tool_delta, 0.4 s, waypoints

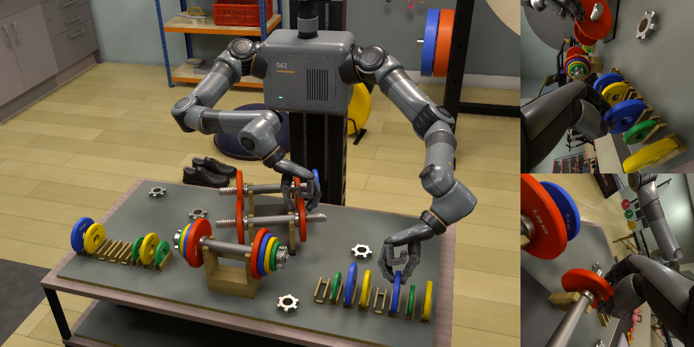R 58 821 1148, 2 91 -42, 100 -1 4, 28, tips 16 24 123, 25 69 125, 6 69 125, -13 40 66. L 267 871 916, -20 77 -61, 95 0 -32, 6, tips 16 -36 123, 25 -59 125, 6 -59 124, -13 -41 61. Base. Camera 1727, -3 53 85, 100 6 0

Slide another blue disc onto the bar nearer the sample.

R485494463501500502495t501502501i500498500m500498500r500500501 L469500463500500500494t506463479i498521490m500519489r500499496 B500500500
